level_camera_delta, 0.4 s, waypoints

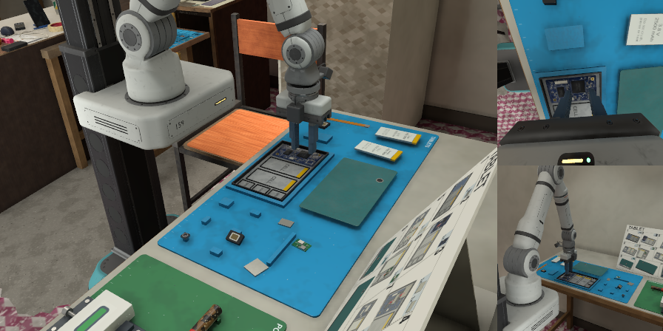R 93 533 925, 1 100 -1, 82 -1 -57, 32. Base. Camera 568, -3 53 85, 100 6 0

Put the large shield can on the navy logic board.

R456491360501511501507 B500500500
